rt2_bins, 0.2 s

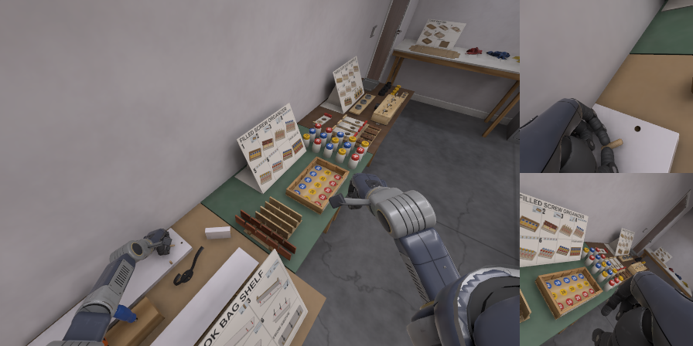R 434 -341 1219, 25 -8 -97, 91 -33 26, 9, tips 15 30 125, 15 64 125, 6 44 74, -10 40 66, -21 40 59. L 585 256 874, 1 -21 -98, -100 -4 0, 0, tips 18 -36 106, 19 -53 108, 7 -44 66, -10 -41 58, -21 -40 53. Base. Camera 113 -16 1707, 69 -14 -71, -20 -98 0

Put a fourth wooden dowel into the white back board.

0 128 128 128 128 128 128 230 128 128 128 128 128 128 128 128 128 128 128 128 128 128 128 128 128 128 128 128 128 255 128 128 128 128 128 128 128 127 128 128 128 128 128 128 128 128 128 128
